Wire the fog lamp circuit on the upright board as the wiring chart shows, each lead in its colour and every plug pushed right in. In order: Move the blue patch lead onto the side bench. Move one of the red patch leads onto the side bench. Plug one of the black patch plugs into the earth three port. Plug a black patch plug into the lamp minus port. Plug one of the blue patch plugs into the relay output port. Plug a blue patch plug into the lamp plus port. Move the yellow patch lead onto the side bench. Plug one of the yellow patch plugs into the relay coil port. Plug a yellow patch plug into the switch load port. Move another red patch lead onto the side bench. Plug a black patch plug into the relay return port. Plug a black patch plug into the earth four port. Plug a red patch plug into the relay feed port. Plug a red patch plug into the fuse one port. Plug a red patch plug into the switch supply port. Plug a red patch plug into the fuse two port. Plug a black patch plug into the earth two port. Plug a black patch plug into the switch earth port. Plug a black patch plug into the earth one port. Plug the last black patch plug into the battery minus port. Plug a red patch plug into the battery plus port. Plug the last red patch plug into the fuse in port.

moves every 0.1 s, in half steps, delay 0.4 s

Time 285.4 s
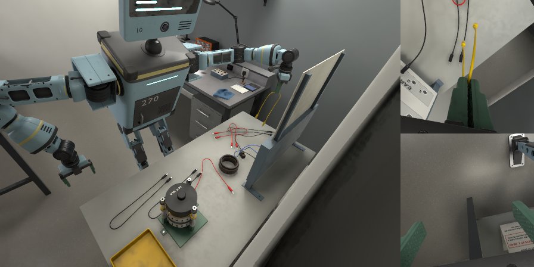C541 R369713388500600501572500569110e335589380 L633628503499600500517500598003e572590547

hold
hold
hold
hold
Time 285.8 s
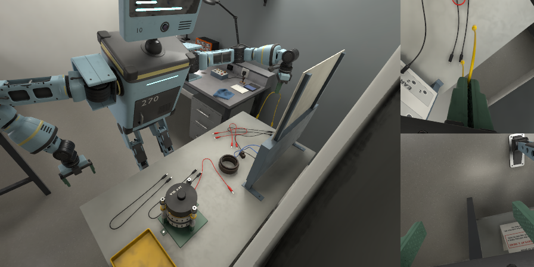C541 R369713388500600501572500569110e335589380 L633628503499600500517500598003e572590547

hold
hold
hold
hold
